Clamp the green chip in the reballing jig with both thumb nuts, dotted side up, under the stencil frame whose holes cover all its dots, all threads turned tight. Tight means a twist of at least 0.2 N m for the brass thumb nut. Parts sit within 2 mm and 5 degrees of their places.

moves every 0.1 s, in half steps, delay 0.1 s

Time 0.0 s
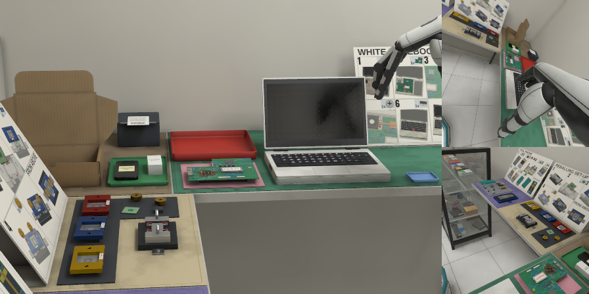C518 R608603660500600500406500535136t521485675i530648677m506649678r482650673l460647646e654504557

hold
Ri499500500m500498500
Ri497500500m500473498r500485502l500497502
Ri494500500m501437479r501441491l502469509
Ri493500499m502425446r502417458l509424494
Rm503448440r503433425l510416454
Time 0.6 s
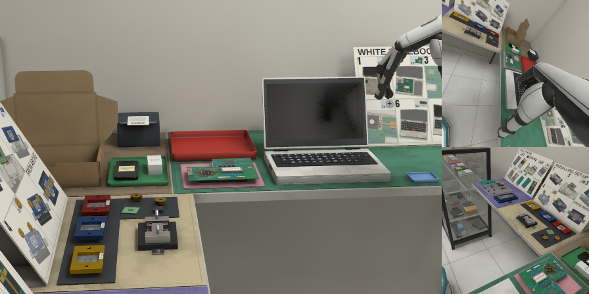C518 R608603660500600500406500535125t521485675i526648677m506613673r482623674l461636651e654504557

Rm502480460r502472437l506450436
Rl501488453
Rm500499492r501500493l500502480
Rm500500494r500500497l501501494
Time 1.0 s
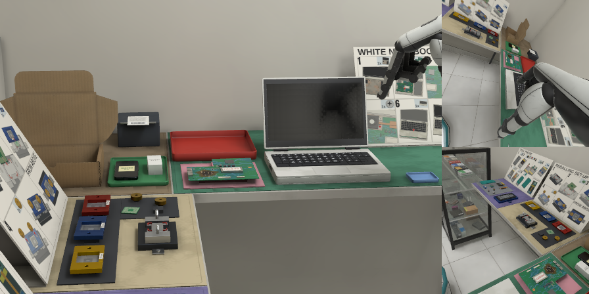C518 R608603660500600500406500535097t521484675i522643678m509562612r485557597l469554592e654504557

Rl501500497 B502498502
Rl501500498 B507494506
B515489511
B522483517
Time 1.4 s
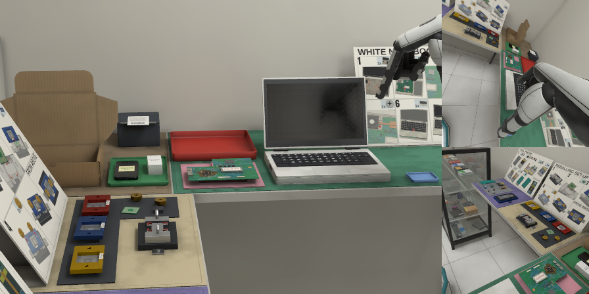C518 R607603661500600500406500535097t521484675i522643678m509562606r486557594l470555585e653504558

B529478523
R499500502 B536473528
B541469532
B546466535
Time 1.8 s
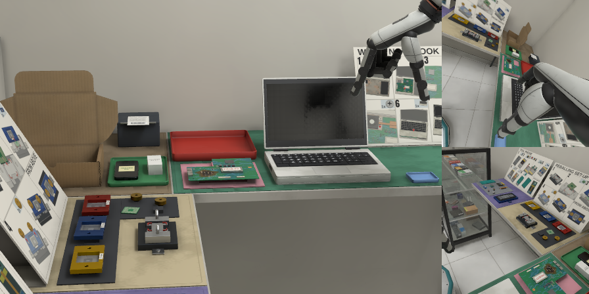C518 R591603669500600500404500528097t521484675i522643678m509562606r486557593l470555585e644504570

B550463538
B553461541
B555460543
B555460542
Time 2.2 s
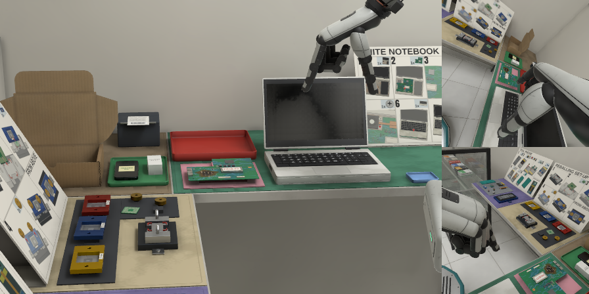C518 R563603682500600500401500517097t521484675i522643678m509562606r486557593l470555585e627504589

B556459543
B554461542
B551463540
B547465537
